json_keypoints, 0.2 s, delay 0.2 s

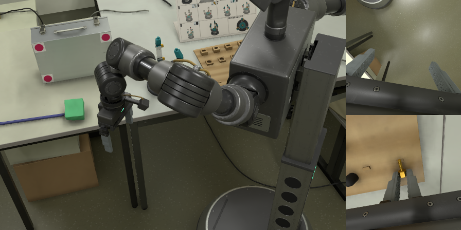R 79 -567 23, -1 0 -100, -75 -67 1, 15. L 359 455 483, 0 0 -100, 0 100 0, 110. Base. Camera -198 1213 1494, 31 -63 -71, -91 -42 -3
{"right": {"points": [79.6, -566.4, 142.8, 91.9, -555.3, 22.7, 66.2, -578.3, 22.9]}, "left": {"points": [358.7, 455.3, 603.5, 358.7, 520.3, 483.5, 358.7, 390.3, 483.5]}, "base": [0.0, 0.0, 0.000]}

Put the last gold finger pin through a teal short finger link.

{"right": {"points": [93.9, -558.9, 185.1, 101.1, -552.7, 65.0, 85.8, -566.1, 65.2]}, "left": {"points": [358.8, 455.3, 603.4, 358.8, 520.3, 483.4, 358.8, 390.3, 483.5]}, "base": [0.1, -0.1, 0.000]}
